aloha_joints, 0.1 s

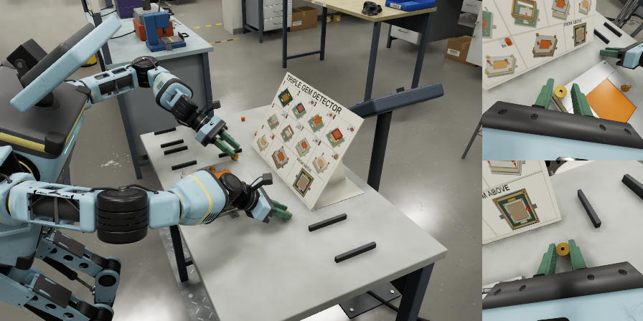R joints 124 30 -117 82 -139 35 77, 743 -175 19, 79 15 -60, 19 -98 0, 24. L joints 122 39 -100 108 -134 45 60, 626 82 91, 69 -40 -60, -50 -87 0, 34. Torso joints 390. Base. Camera 554 -1004 749, 7 84 -54, 99 -12 -5
[2.135, 0.681, -1.742, 1.888, -2.335, 0.793, 1.056, 0.31, 2.164, 0.531, -2.042, 1.424, -2.419, 0.613, 1.343, 0.22, 0.390, 0.000, 0.000, 0.000]

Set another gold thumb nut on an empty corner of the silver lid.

[2.135, 0.681, -1.742, 1.888, -2.335, 0.794, 1.056, 0.31, 2.169, 0.533, -2.042, 1.429, -2.413, 0.617, 1.340, 0.00, 0.390, 0.000, 0.000, 0.000]
